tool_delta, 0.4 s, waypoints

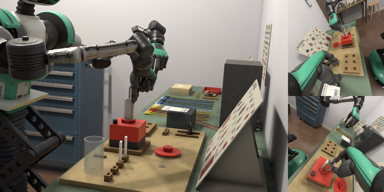R -20 243 1209, -14 99 9, 25 -5 97, 2, tips 15 35 124, 16 59 126, 7 45 62, -10 43 56, -22 42 50. L 36 202 1535, -17 99 -5, -23 1 97, 32, tips 15 -23 124, 23 -70 126, 6 -71 126, -10 -40 66, -22 -40 60. Base. Camera 438, 1 19 98, 100 -4 0

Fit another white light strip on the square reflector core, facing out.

R502500509500495500499t501511497i501489497m500500501r500500500l500500500 Lt500500500r500500499l500500500 B500500500
